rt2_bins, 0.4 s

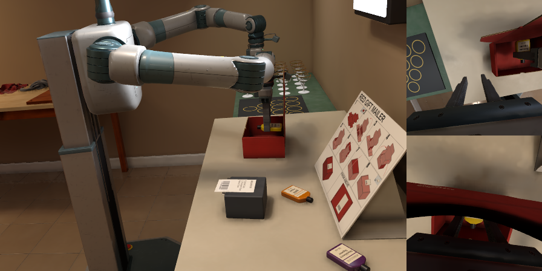R 610 13 87, -1 0 -100, -26 -97 0, 55. L 625 234 202, 0 0 -100, -26 -97 0, 41. Base. Camera 321 -1438 632, 2 93 -36, 99 -6 -11

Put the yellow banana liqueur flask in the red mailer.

0 128 127 91 128 128 128 161 128 128 128 128 128 128 172 128 128 128
